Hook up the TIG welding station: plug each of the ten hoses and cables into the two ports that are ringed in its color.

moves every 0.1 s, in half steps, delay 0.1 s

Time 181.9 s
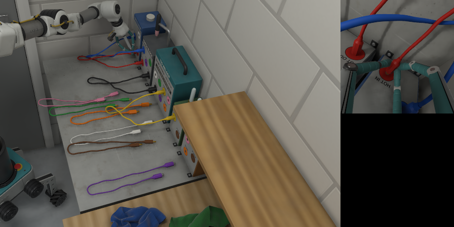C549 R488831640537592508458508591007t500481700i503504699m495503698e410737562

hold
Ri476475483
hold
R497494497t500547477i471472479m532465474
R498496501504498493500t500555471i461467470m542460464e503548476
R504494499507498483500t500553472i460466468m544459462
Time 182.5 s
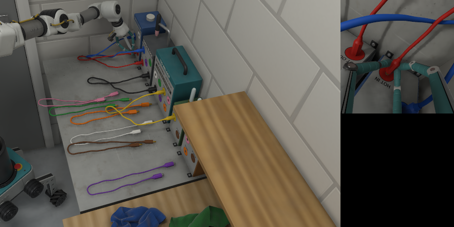C549 R488831640537593509458508591007t500481700i503504698m495503698e411737561

R511494497511498478500
R518492495512498474500i461468469m543462463
R520492498508498480500
R521488500507500485500i459471470m540463465
R523486501
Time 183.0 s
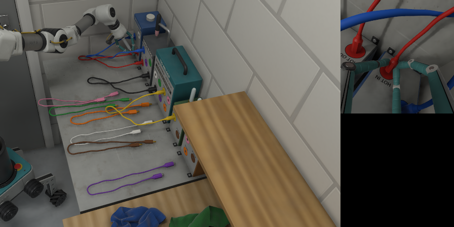C549 R489831640547587514458508590007t500477700i505499698m498499697e410754552

Rt500557473i447473460m549473461
R523486501
hold
Rt500552475i445470458
hold
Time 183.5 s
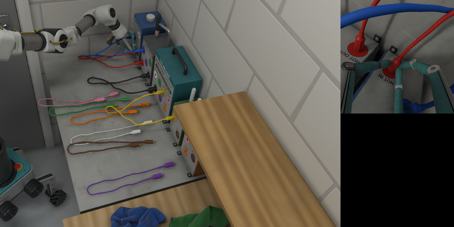C549 R491831640549586514459508591007t500481698i507503699m501504697e410754552

Rt500551476
R510490503
R510490507
hold
R512490510
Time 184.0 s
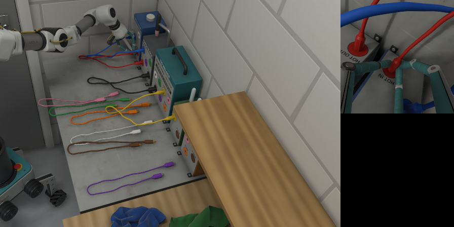C549 R492831641549586514459508591008t500481698i507503699m502504697e411753553

hold
hold
hold
hold
hold
R501490504
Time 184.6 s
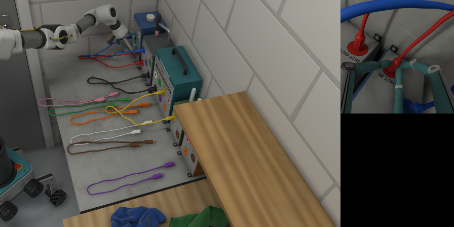C549 R492831641549586514460508591008t500481698i507503699m502504697e410751554

R496492501
R490492499
R489492497t500552476
R489492497
hold
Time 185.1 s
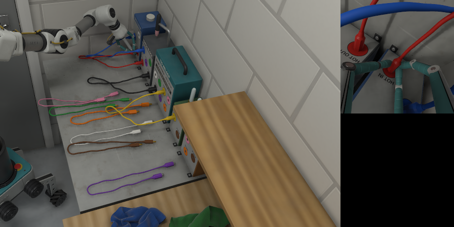C549 R491831641550586515459508591007t500481698i506504699m501504698e410754552

hold
hold
hold
Rt500494499i501501500m492500502
Rt500482500
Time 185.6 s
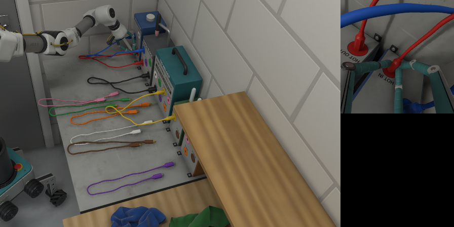C549 R491831640550585515459508591007t500481698i506504699m500504698e410756551

R490494499t500483499
Rt500481500i501500500m496500501
Rt500497500
Rt500504501
Rt500508501m500500499
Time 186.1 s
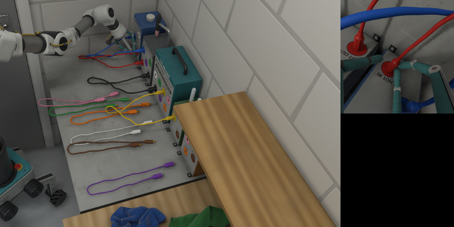C549 R490830641550585515459508591025t500461697i507505699m492504700e410756551

Rm500500499
hold
Ri501499500
Ri501498501m500500501
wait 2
Ri500498500
R496492499i500497499
R492474500i499497498
R490450497i499498497
